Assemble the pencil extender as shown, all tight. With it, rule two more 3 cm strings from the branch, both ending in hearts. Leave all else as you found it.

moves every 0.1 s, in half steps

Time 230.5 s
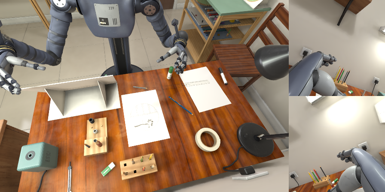C560 R404599329590533471481471406096t515488623i521606624m504606625r487607622l472604602e366658411 L532613360427522436448543574096t515512623i521394624m504394625r487393622l472396602e552667468

hold
R500496500 L500496500
R500484500e500484500 L500484500e500484500
R500470500e500470502 L500470500e500468502
R500458502e500460500 L500458502e500460500
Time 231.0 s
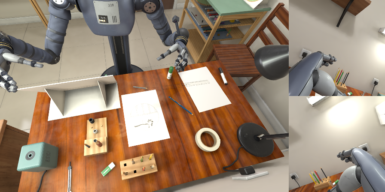C560 R404594329590533471480471406096t515488623i521606624m504606625r487607622l472604602e366654411 L532608360427522436448543574096t515512623i521394624m504394625r487393622l472396602e553664468

R500450502e497454493 L500450502e504458493
R500450500e497454493 L500450500e506458493
R500458498e498458498 L500458498e502460498
R500462500e500462500 L500462500e500460500
R500462500e502462500 L500462500e498462502
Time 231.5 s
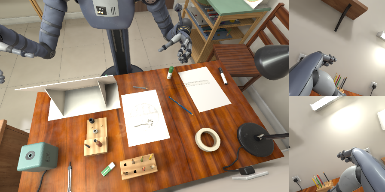C560 R404582329590533471481471406096t515488623i521606624m504606625r487607622l472604602e366642410 L532596360427522436448543574096t515512623i521394624m504394625r487393622l472396602e554653467

R500460500e500460500 L500460500e498460500
R500460500e500460502 L500460500e500460500
R500460500e500462500 L500460500e500460502
R500462500e502462500 L500460500e500460502
R500468500e503464505 L500468500e494460507
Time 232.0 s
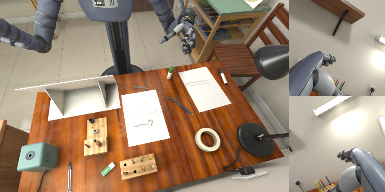C560 R404571329590533471481471406096t515488623i521606624m504606625r487607622l472604602e366631410 L532584359427522436448543574096t515512623i521394624m504394625r487393622l472396602e553641467

R500480502e502474509 L500480500e492468511
R500492502
hold
L500500500
hold
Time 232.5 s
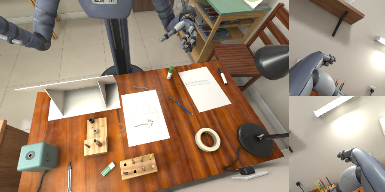C560 R404569329590533471480471406096t515488623i521606624m504606625r487607622l472604602e366628412 L532583359427522436448543574096t515512623i521394624m504394625r487393622l472396602e552637468

hold
B500500502
B500500510
B500500523
R502500498 L502500500 B500500536
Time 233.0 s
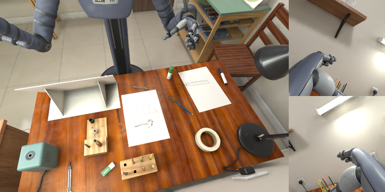C560 R411569327591533475485471406096t515488623i521606624m504606625r487607622l472604602e368628409 L537583363430522432445543571096t515512623i521394624m504394625r487393622l472396602e552637471

R504498499 L504500501 B500500547
B500500557
R502500501 L501500503 B500500565
R502500501 L501500503 B500500570
B500500573
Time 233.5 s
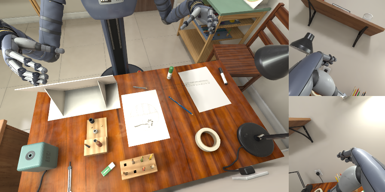C560 R447569320594533498508471405096t515488623i521606624m504606625r487607622l472604602e385628390 L560583385448522418429543556096t515512623i521394624m504394625r487393622l472396602e550637493

B500500573
B500500572
B500500568
B500500561
B500500552
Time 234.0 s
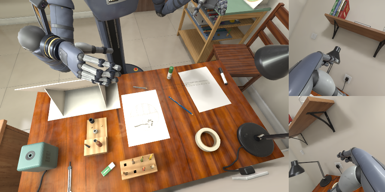C560 R486569322592533522532471410096t515488623i521606624m504606625r487607622l472604602e409628374 L579583415471522407417543536096t515512623i521394624m504394625r487393622l472396602e541637516

B500500541
B500500530
R496500499 B500500517
L499500496 B501500504
R496500498 B504500489
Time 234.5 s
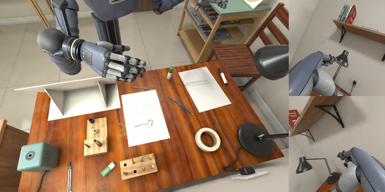C560 R497569325590533529539471412096t515488623i521606624m504606625r487607622l472604602e418628369 L583583423478522405415543530096t515512623i521394624m504394625r487393622l472396602e536637524

B510500475
L499500496 B516499461
R500502494 B521499449
R498502496 L500500494 B525499441
L498500496 B528498435
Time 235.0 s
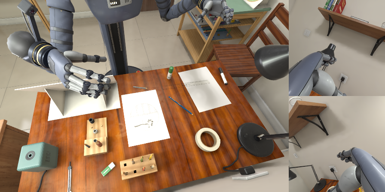C560 R475569311594533512522471407096t515488623i521606624m504606625r487607622l472604602e408628369 L578583392461522410421543545096t515512623i521394624m504394625r487393622l472396602e548637503

R497500500 B530498429
B530498429
B530498431
B528498434
B525498442
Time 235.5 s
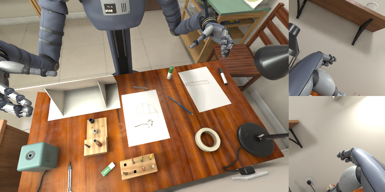C560 R439569297594533487497471404096t515488623i521606624m504606625r487607622l472604602e390628372 L560583348439522424436543564096t515512623i521394624m504394625r487393622l472396602e562637462

B521499452
R501498503 L501498504 B516499464
B510499476
R503498503 B504500490
R503498503 L503498505
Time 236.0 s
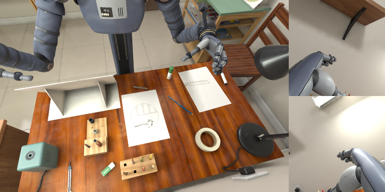C560 R426569295592533478487471405096t515488623i521606624m504606625r487607622l472604602e382628374 L551583334432522430443543570096t515512623i521394624m504394625r487393622l472396602e564637444

hold
L501500502
hold
hold
L500500500
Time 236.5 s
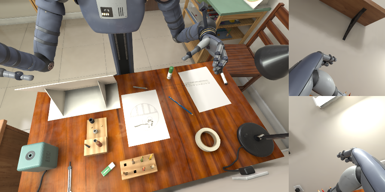C560 R426569295592533478487471405096t515488623i521606624m504606625r487607622l472604602e383628374 L551583334432522430443543570096t515512623i521394624m504394625r487393622l472396602e564637444

hold
hold
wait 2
Ri501500500r500494501l500499501
Ri502500500m501500500r500467498l501482507
Rm502500500r502439474l505451500
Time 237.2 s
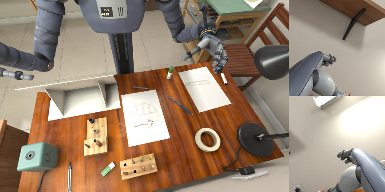C560 R426569295592533478487471405096t515488623i522605624m504606625r487595623l472599605e382628374 L552583334432522430443543570096t515512623i521394624m504394625r487393622l472396602e564637444

Ri502500500m502500500r502445453l507438474
Rr504471452l505458454
Rr502495472l503486460
Rr500499489l500500481
Rr500500495l501500494
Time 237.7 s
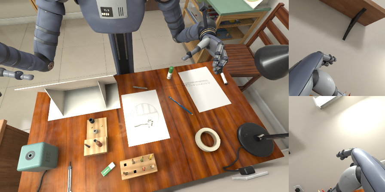C560 R426569295592533478487471405096t515488623i524605624m506606625r490541569l478539562e382628374 L552583334432522430443543570096t515512623i521394624m504394625r487393622l472396602e564637444

hold
Li501500500r500507501l500501500
Rl500500499 Li502500500m501500500r500533498l502518507
Lm502500500r502561474l505549500
Li502500500r502554453l507562474
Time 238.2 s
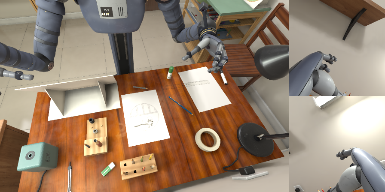C560 R426569295592533478487471405096t515488623i524605624m506606625r490540566l479539560e382628374 L552583334432522430443543570096t515512623i523395624m505394625r486431617l473418609e564637444

Lr504530452l505543454
Lr502507473l503514462
Lr500501492l501500481
Lr500499495l501499493
hold
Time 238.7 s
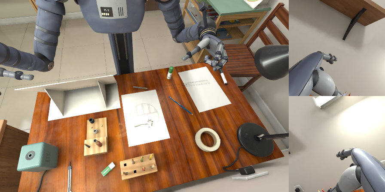C560 R426569295592533478487471405096t515488623i524605624m506606625r490540566l479539560e382628374 L552583334432522430443543570096t515512623i524395624m506394625r490460569l479461561e564637444

R506498502500498500500 Lr500500498
R516496502500496500500 Lr500500499
R529492502502492501500e493488490
R540488505502488501500e485482486
R550488508504486501500e488480482
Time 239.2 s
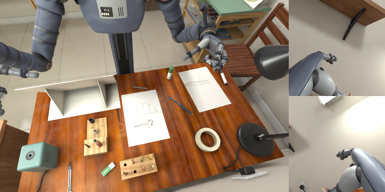C560 R432568296593533484493472404096t515488623i524605624m506606625r490540566l479539560e381626372 L552583334432522430443543570096t515512623i524395624m506394625r490460567l479461560e564637444

R559490510505482504500e487476480
R567492514507480504500e486470477
R570496517509480505500e484468477
R573502520511480505500e480464474
R575510523514478508500e478460473
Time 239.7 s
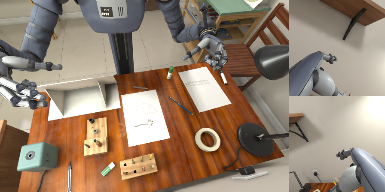C560 R451567301593538504512480403096t515488623i524605624m506606625r490540566l479539560e377618365 L552583334432522430443543570096t515512623i524395624m506394625r490460567l479461560e564637444

R572518526518478509500e478454475
R565526527522482510500e475452478
R559536527523484513500e474450480
R551544525527486514500e474448482
R540552521529490514500e473446486
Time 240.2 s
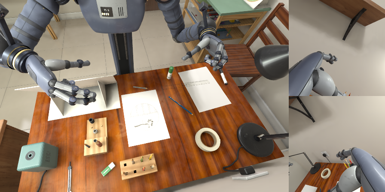C560 R469575309585544528530503405096t515488623i524605624m506606625r490540566l479539560e371604359 L552583334432522430443543570096t515512623i524395624m506394625r490460567l479461560e564637444

R526562520531496517500e472446490
R512566516533500517500e471444494
R501568511534504518500e472442494
R490570507534508518500e473448499
R479570502535512516500e472450505
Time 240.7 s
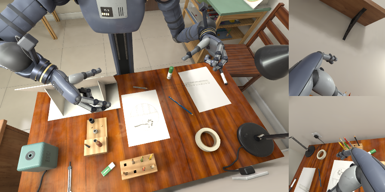C560 R471594313579545542526537411096t515488623i524605624m506606625r490540566l479539560e363589358 L552583334432522430443543570096t515512623i524395624m506394625r490460567l479461560e564637444

R469568500533514515500e473450507
R461564497531518515500e475454509
R455562496529520514500e478460511
R454556495528520512500e477466514
R453550497526522511500e479470515
